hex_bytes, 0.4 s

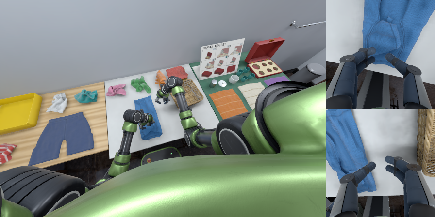R -7 771 430, -5 100 -1, 97 5 23, 21, tips 0 -20 146, 12 19 147, -12 19 147. L -117 788 243, -8 100 -3, 92 9 38, 22, tips 0 20 146, 12 -19 147, -12 -19 147. Base. Camera 1658, 0 90 44, 100 0 0

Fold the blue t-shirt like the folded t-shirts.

4C579F85782C7F6851D458008008008008008008008008007AA63283D71C7F7820D48800800800800800800800800800800800800
